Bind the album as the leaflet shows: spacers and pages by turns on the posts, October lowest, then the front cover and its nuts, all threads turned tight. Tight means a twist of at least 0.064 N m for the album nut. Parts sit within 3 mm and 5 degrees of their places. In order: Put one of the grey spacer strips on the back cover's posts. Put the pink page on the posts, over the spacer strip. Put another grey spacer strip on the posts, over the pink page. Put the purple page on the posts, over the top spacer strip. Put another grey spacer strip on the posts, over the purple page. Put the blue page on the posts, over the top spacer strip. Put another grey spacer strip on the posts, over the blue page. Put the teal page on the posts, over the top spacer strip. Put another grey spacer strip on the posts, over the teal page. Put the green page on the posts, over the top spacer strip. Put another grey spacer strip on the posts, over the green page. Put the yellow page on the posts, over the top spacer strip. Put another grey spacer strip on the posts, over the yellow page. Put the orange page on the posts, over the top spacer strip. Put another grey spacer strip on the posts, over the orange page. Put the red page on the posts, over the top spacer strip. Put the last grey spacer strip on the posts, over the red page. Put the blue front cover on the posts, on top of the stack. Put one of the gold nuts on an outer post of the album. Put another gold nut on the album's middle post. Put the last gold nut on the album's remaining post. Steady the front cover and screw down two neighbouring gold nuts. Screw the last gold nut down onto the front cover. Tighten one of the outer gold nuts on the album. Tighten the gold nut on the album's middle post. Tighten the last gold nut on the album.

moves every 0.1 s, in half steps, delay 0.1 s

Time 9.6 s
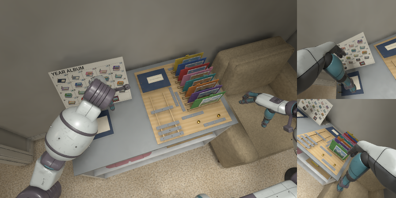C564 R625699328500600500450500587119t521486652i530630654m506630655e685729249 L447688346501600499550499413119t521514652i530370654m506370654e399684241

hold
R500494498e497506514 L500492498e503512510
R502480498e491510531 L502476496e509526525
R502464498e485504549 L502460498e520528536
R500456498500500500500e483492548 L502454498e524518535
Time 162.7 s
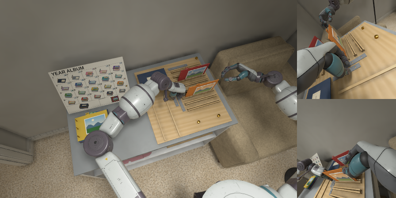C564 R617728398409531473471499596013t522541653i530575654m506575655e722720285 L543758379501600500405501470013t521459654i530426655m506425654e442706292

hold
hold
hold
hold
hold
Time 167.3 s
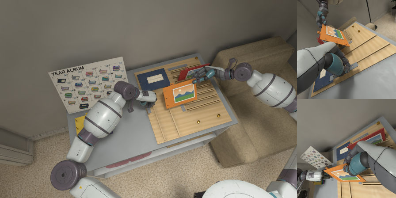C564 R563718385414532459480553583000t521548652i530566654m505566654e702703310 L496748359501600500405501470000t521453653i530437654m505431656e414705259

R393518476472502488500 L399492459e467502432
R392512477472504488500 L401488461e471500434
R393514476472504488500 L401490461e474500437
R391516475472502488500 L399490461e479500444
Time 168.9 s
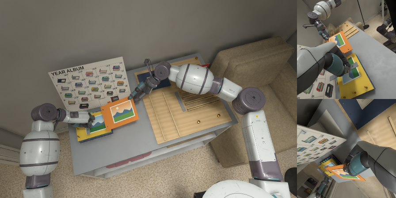C564 R472731365420519444512598516000t521548652i530566654m505566654e616694341 L410739325503600500405503470000t521453653i530437654m505431656e398705215

R459506490488502497500 L436514476
R475504493492502498500 L463526485
R490502499 L483528493
R496500499 L496520499
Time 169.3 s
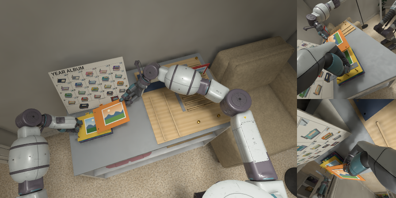C564 R461733363420517443516598507000t521548652i530566654m505566654e604696340 L395742319503600500405503470000t521453653i530437654m505431656e398706212

L501510502
hold
L500502500
hold
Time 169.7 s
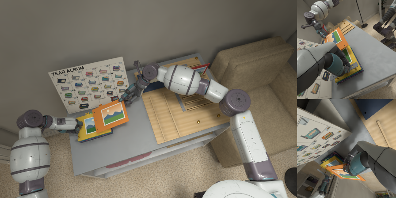C564 R461733362419517443516598506000t521548652i530566654m505566654e603696340 L395745319502600500405502470000t521453653i530437654m505431656e398706212

hold
hold
hold
L500502500501498498500
L502504501502498499500
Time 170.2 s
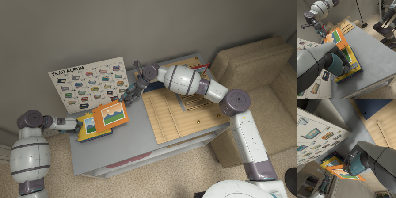C564 R461733362419517443516598506000t521548652i530566654m505566654e603696340 L395745319502600500405502470000t521453653i530437654m505431656e398706212

L500506500502498499500
L501506502502498499500
L501506502505498497500
L502506501
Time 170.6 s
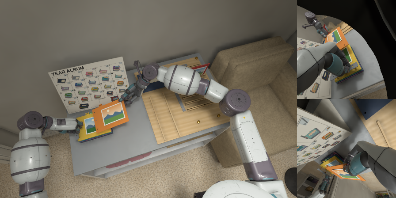C564 R461733362419517443516598506000t521548652i530566654m505566654e603696340 L395746319503600502405503468000t521453653i530437654m505431656e398707211

hold
L500502500
L500504500
L500506500
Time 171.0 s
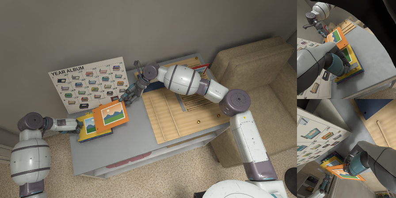C564 R461733362419517443516598506000t521548652i530566654m505566654e603696340 L395747320504600503405505468000t521453653i530437654m505431656e398707210

hold
L498504499
hold
hold
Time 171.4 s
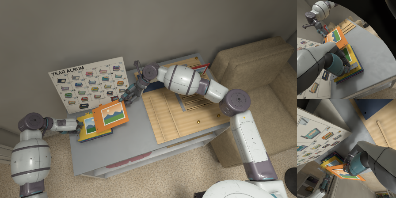C564 R461733362419517443516598506000t521548652i530566654m505566654e603696340 L395748319504600503405505468000t521453653i530437654m505431656e398708210

hold
L502516501
L500530500
L498532499
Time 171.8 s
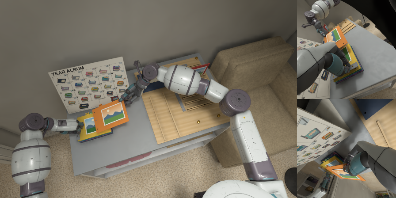C564 R461733362419517443516598506000t521548652i530566654m505566654e603696340 L395750320504600503405504468000t521453653i530437654m505431656e398708210

Rt502523491i500488495 L498522499
hold
hold
hold
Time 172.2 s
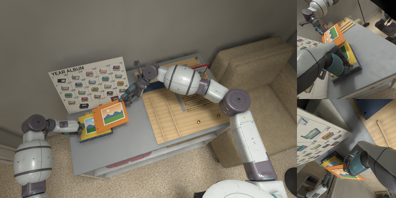C564 R461733362419517443516598506000t522548652i530566654m505566654e603696340 L395754319504600503405505468000t521453653i530437654m505431656e398709209

L500500500t502489497i499505498m501505497
Lt501496498i499499499m501501498
Lt501503500i500489502m500496499
Lt500506500i500488501m500495499
Lt500507501i500492501m500495500
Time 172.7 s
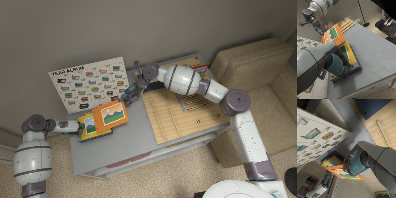C564 R461733362419517443516598506000t522548652i530566654m505566654e603696340 L395754319504600503405505468000t522452653i529434654m506430655e398709209

Li500497499
Lm500499500
hold
L500488500
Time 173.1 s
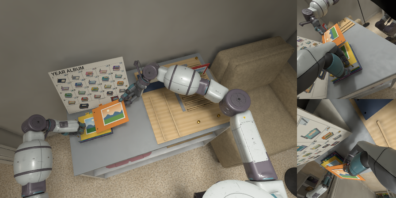C564 R461733362419517443516598506000t522548652i530566654m505566654e603696340 L395754319504600503405505468013t521459654i530426654m506425655e398709209

L500468500
L495454503500494500500
L484450504498484499500
R490502497 L472462504498474499500e498484493
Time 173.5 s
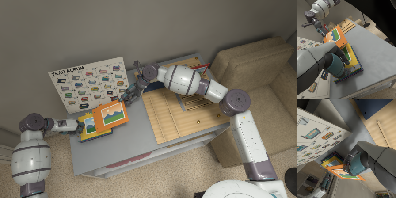C564 R461733362419517443516598506000t522548652i530566654m505566654e603696340 L395749320504600503406505466013t521459654i530425654m506425654e398708209

R469504493498500501500 L462480508498466499500
R444508486497500503500e446512493 L456492508498462499500
R421508479496500505500e432512485 L455496510499462502500
R408512472496500507500e420518481 L458496509499462502500
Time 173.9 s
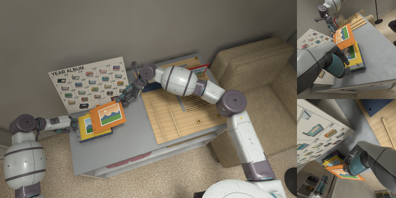C564 R455733361419516443515599505000t522548652i530566654m505566654e597698339 L387743321504600502416504445013t521459654i530425654m506425654e398706208

R406518471494502507500e414538480 L459496507499462502500
R419520479e425546479 L458496509499462502500
R440528485497502503500t503523491m502491496 L460496509499462502500
R465528490 L465496507499468502500
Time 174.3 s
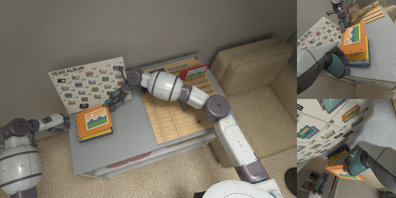C564 R436737356419511442512599502000t522548652i530566654m505566654e580705334 L378742323503600501435502424013t521459654i530425654m506425654e397705204

R487522496 L473494507499474502500
R500514500 L482496505500482500500
L489498503500488500500
L491500502499492502500
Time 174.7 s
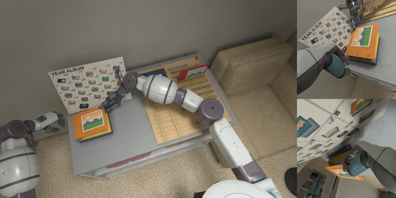C564 R431741355419510443511599502000t522548652i531566654m507566654e576709333 L372741324503600500451501413013t522459654i530425654m506425654e397705203

R498500499
hold
hold
hold
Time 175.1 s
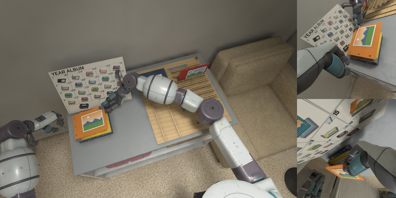C564 R431742355419510443511599502000t522548652i531566654m507566654e576709333 L371742325502600500454501411013t522459654i530425654m506425654e397705203

hold
R500504500
R500506500498498501500
R499508502
R499508502
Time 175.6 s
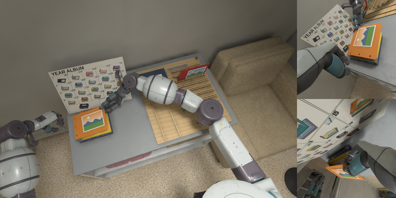C564 R431743355419509442510599501000t522548652i531566654m507566654e575710333 L371741324502600500454501411013t522459654i530425654m506425654e397705203

hold
R500504500498500499500
R502504501
R502506501
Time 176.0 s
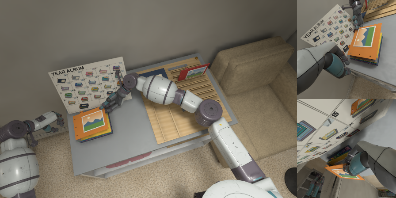C564 R431744355419509442511599500000t522548652i531566654m507566654e575711332 L371741324502600500454501411013t522459654i530425654m506425654e397705203

R500506500
R500506500
R500504500
hold
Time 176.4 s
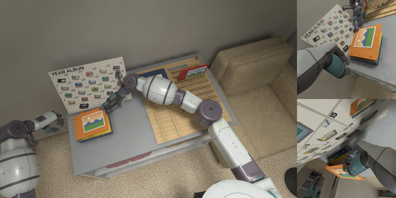C564 R431745355419509442511599500000t522548652i531566654m507566654e575712332 L371742325502600500454501411013t522459654i530425654m506425654e397705203

hold
R500508500
R500516500501500498500
R500518500
R500512500501500498500
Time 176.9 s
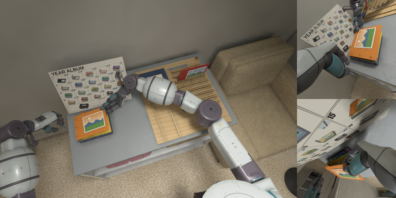C564 R432747355419509442511599500000t522548652i531566654m507566654e574713332 L371741325502600500454501411013t522459654i530425654m506425654e397705203

hold
hold
hold
hold
Rt502518493i499492497m500493496
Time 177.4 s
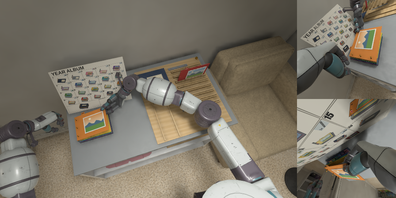C564 R431748355419510442512599501000t522548652i531566654m507566654e574713332 L371742325502600500454501411013t521459654i530425654m506425654e397705203

Rt501506498i500497499m500497499
Rt500499500i500501500m500501500
hold
Ri500501500m500501500
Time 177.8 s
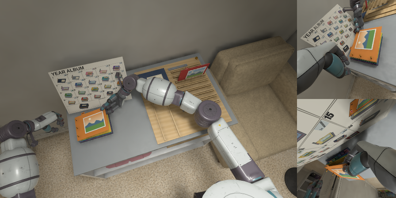C564 R431748355419510442512599501001t522546653i531567654m507567655e574713332 L371742325502600500454501411013t522459654i530425654m506425654e397705203

Rt500500499i500501500m500501500
Rt500497500i500503500m500503500
Rt500496500i500504500m500504500
Rt500497500
Rt500499500i500501500
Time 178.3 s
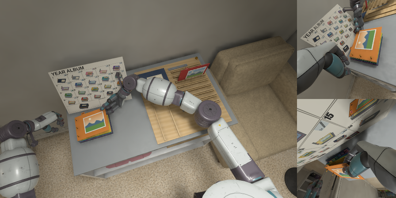C564 R432748355419510442512599501008t522543653i531571654m507571655e574713332 L371742325502600500454501411013t522459654i530425654m506425654e397705203

R501500498502500499500t500501500 L502500501
R503502497504500493500m500499500 L519502505502502501500
R503502497506500485500 L541502510502504501500
R504502495509502477500 L564504516503508503500
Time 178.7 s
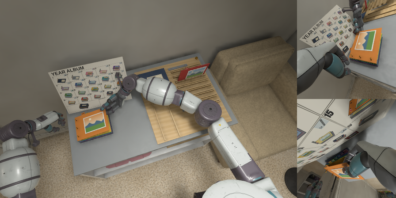C564 R432749355420514442515599503008t522543652i531572654m507572655e574712332 L374742325501600501453501412013t521459654i530425654m506425654e397705203

R510502493510502474500m501500499 L581506523505510504500
R530502490508500479500e515476504 L594510527505512504500
R554502493507500490500 L602508529505512504500
R579494502511500499500 L606508530505514504500
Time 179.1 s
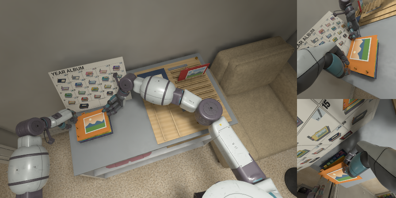C564 R436750353422530444530595508008t522544652i531572654m508572654e573705332 L391743330499600504447502415013t521459654i530425654m506425654e397706201

R593484510513498506500 L608508529505514504500
R602476515516496509500t500499500i500501500m499502500e624476531 L604506528505512504500
R606472516520494510500i499502500e628472524 L602508527505512504500e503496520
R610470517522494510500t499498500m499502500e629474516 L602510527506514502500e501494527
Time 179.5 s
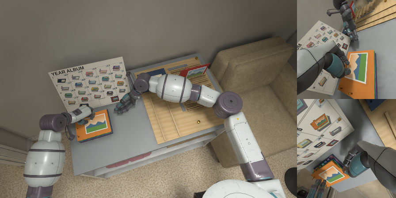C564 R456747355422533447526595519009t522543652i531572654m507573654e596702339 L413745337495600507439503421013t521459654i530425654m506425654e397707204

R610472517520494510500t499499501e624480509 L604508530506514502500
R609472519520494510500e625482500 L604510530505512504500
R607474518520494510500i500501500m499501500e620488495 L604508530505512504500
R607472518520496510500e622490487 L602508527505514504500
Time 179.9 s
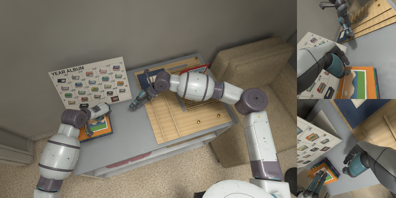C564 R480741359421535450518592535012t521542653i530574654m507574654e624697341 L436747343493599511432504427013t521459654i530425654m506425654e398706211

R608472516520496510500e615494483 L604508528505514504500
R608470516520494510500e615496477 L604508530505514504500
R609474519520494510500e612502472 L602510529505512504500
R608472523520496510500e612506465 L602510529506512502500
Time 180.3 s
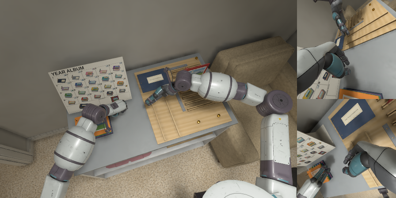C564 R503735362420536453510586549013t521542654i530574654m506575654e649695337 L458749350491598516425504435013t521459654i530425654m506425654e399706222

R607472524520496510500e602508463 L604508528508514502500
R604474530520496510500e597508459 L604508528507514504500
R602474535522494510500e591514457 L602508527505512504500
R601474541522494510500e585516456 L604508530505512504500
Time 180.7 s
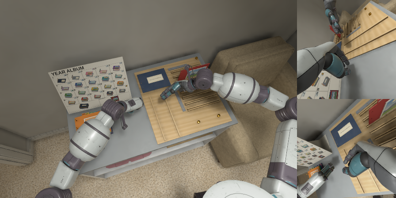C564 R525729368418537457502578563013t521542654i530574654m506575654e672696329 L480750356490597521419504442013t521459654i530425654m506425654e403705235

R599474547520496510500e577516456 L604510530505514504500
R595472552520496512500e568518457 L604508528505514504500
R594474556521496512500 L602508527507512504500
R591476561522496510500 L602510527507512504500
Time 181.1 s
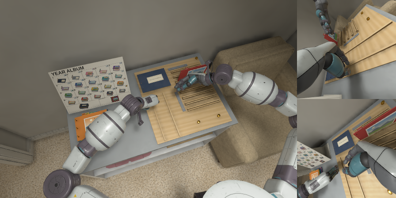C564 R546724378417537459494567574013t521542654i530574654m506575654e688699320 L502752362489596525413503450013t521459654i530425654m506425654e410705252

R587474566520496510500 L602508529505514504500
R585474568520496510500e532516476 L602508529505514504500e551498577
R584474570520498512500e527514479 L602508527505512504500e552494573
R584472570520498512500e521518483 L601508527507512504500e555498570
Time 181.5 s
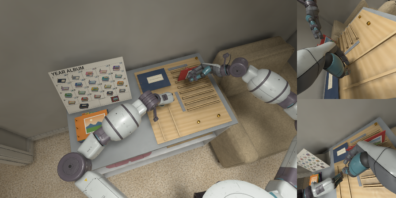C564 R565718393415537462487554583013t521542654i530574654m506575654e697704314 L524754369489595529409502459013t521459654i530425654m506425654e419706268

R584474570522496510500e516520486 L593508524505512504500e553500563
R584476570522496510500e511518491 L576508520504510501500e546500551
R584478570520498510500e505520495 L558504516504506501500
R585478568521498512500e502520499 L538502511504504501500
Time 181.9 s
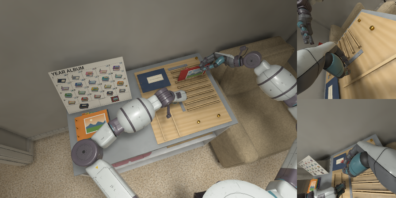C564 R583712408413536466481539590013t521542654i530574654m506575654e701708311 L542756374489594533406501466013t521459654i530425654m506425654e431705282

R585484568523496513500 L526502505502504501500
R584498570525496513500 L512502503
R579518566525496513500
R559552548525496513500e491550502
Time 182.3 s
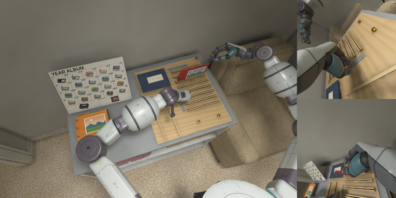C564 R601710423411534469475520595013t521542654i530574654m506575654e700713312 L546756375489593534405501468013t521459654i530425654m506425654e435705286

R534578528523496513500e495558496
R514580510520498510500e500556492
R504568501512498508500e500546492
R501544498507498504500
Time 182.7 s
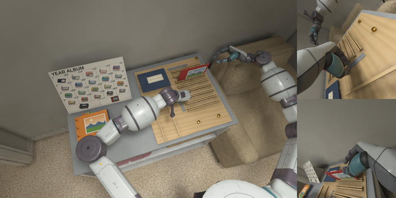C564 R607724428409532472471503596013t521542654i530574654m506575654e698725311 L546756375489593534405501468013t521459654i530425654m506425654e435705286

R498530499505500504500
R498514499
hold
hold
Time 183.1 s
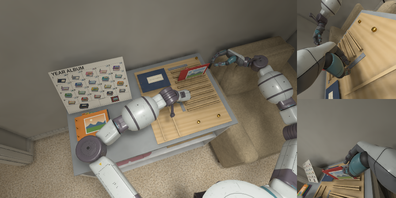C564 R607729428409530473471499596013t521542654i530574654m506575654e698730310 L546756375489593534405501468013t521459654i530425654m506425654e435705286

hold
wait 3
L500512500
L500522500
L500524500
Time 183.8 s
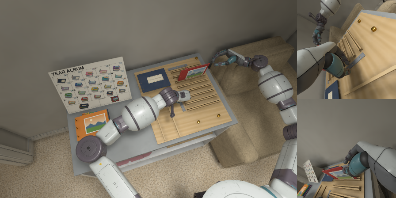C564 R607729428409531472471499596013t521542654i530574654m506575654e698729310 L546758375489593534405501468013t521459654i530425654m506425654e435705286

L500518500
L501512498
R500500500 L501508498
L500506500
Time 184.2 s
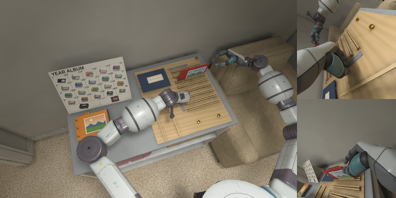C564 R607729428409531472471499596013t521542654i530574654m506575654e698729310 L546761375489593534405501468013t521459654i530425654m506425654e435708286

L498506499
hold
L498500499
L488500497
